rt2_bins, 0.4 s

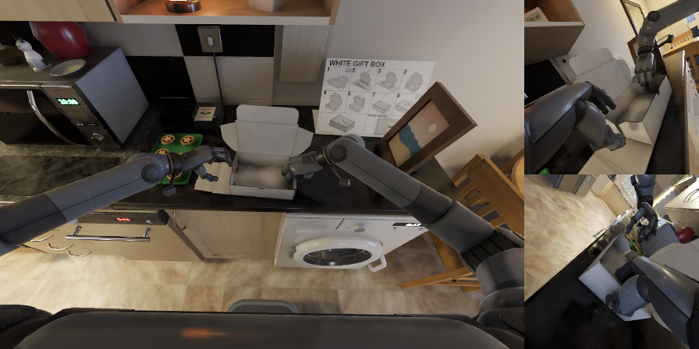R 530 -107 32, 18 11 -98, 1 99 11, 3, tips 16 41 121, 25 60 124, 6 60 123, -13 42 57. L 521 142 96, 19 -46 -86, -60 64 -48, 51, tips 17 -12 124, 27 -80 125, 6 -81 124, -13 -40 66. Base. Head 1 52. Camera 119 3 590, 61 1 -79, 1 -100 0

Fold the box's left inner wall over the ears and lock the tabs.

0 128 126 128 174 125 126 255 128 128 128 128 128 128 128 128 128 128 128 128 103 171 118 111 90 158 147 128 124 127 128 133 127 128 131 127 128 128 126 128 128 128 128 128
